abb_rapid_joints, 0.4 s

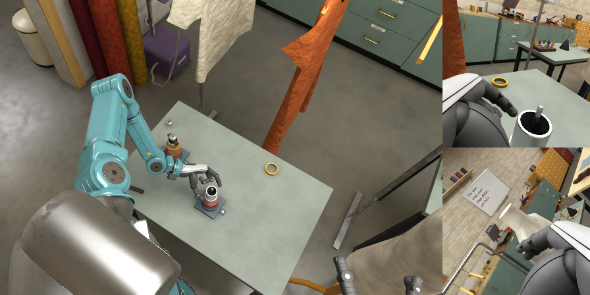R joints 97 44 -39 127 -123 81 -32, 427 -103 744, 46 89 0, 88 -46 -15, 96, tips 15 -12 123, 21 106 124, 4 106 125. L joints 51 80 -120 111 -79 -40 -149, 323 317 110, 34 -72 -60, -91 -42 -1, 45, tips 15 -6 124, 14 -88 125, 6 -44 65. Torso joints 470. Base. Camera 149 -106 1247, 20 45 -87, 96 -27 8
T_ROB_R: MoveAbsJ [96.8,44.2,-39.5,127.4,-123.4,80.6,-31.9], vmax, fine, tool0;
T_ROB_R: g_MoveTo 96.0;
T_ROB_R: Set_thumb [15.0,-12.0,123.1];
T_ROB_R: Set_index [21.2,105.6,124.3];
T_ROB_R: Set_middle [4.0,106.3,125.3];
T_ROB_L: MoveAbsJ [51.2,80.1,-119.8,110.8,-79.0,-40.0,-149.0], vmax, fine, tool0;
T_ROB_L: g_MoveTo 44.8;
T_ROB_L: Set_thumb [15.5,-6.0,124.4];
T_ROB_L: Set_index [14.5,-87.7,125.3];
T_ROB_L: Set_middle [6.4,-44.0,65.0];
Set_torso [469.8];
Set_base [0.0,0.0,0.0];

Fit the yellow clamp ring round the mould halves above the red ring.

T_ROB_R: MoveAbsJ [96.8,44.1,-39.6,127.3,-123.5,80.6,-31.9], vmax, fine, tool0;
T_ROB_L: MoveAbsJ [58.8,90.7,-110.9,121.1,-55.9,-28.4,-166.1], vmax, fine, tool0;
T_ROB_L: g_MoveTo 54.0;
T_ROB_L: Set_thumb [14.8,1.0,124.3];
T_ROB_L: Set_index [14.5,-93.7,125.1];
T_ROB_L: Set_middle [6.4,-43.6,72.8];
